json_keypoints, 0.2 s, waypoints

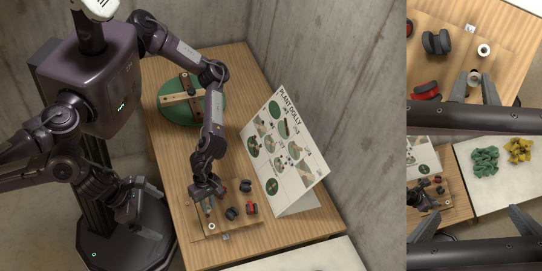R 391 -314 444, 60 24 -76, 41 -91 3, 110. L 447 -60 90, 24 -18 -95, -57 -82 1, 22. Base. Camera 650 -731 1393, -21 58 -79, 93 37 3
{"right": {"points": [318.4, -343.0, 535.5, 364.4, -254.4, 442.4, 417.1, -373.2, 446.2]}, "left": {"points": [418.6, -38.8, 205.1, 435.2, -77.2, 90.7, 459.4, -42.7, 90.3]}, "base": [0.0, 0.0, 0.000]}

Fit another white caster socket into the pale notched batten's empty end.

{"right": {"points": [318.0, -342.6, 535.6, 364.2, -254.2, 442.4, 416.9, -373.0, 446.5]}, "left": {"points": [413.2, -20.0, 239.0, 435.7, -47.6, 123.9, 445.5, -29.9, 123.4]}, "base": [0.1, 0.0, 0.000]}
